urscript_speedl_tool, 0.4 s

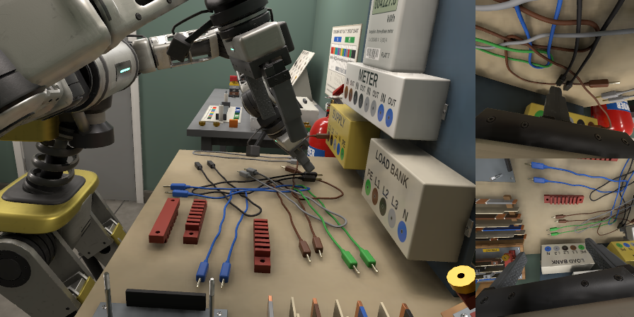R 60 103 473, 41 91 9, -22 0 98, 110. L 180 289 812, 62 77 17, -26 0 97, 0. Base. Camera 334, 1 32 95, 100 -4 0

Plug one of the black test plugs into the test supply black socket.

speedl(in_tool([0.000, 0.000, 0.000, 0.00, 0.00, 0.00]), a=5) # right
rq_move(0) # right
speedl(in_tool([-0.041, 0.059, 0.022, -0.01, 0.00, -0.01]), a=5) # left
rq_move(220) # left
set_base([0.000, 0.000, 0.000])
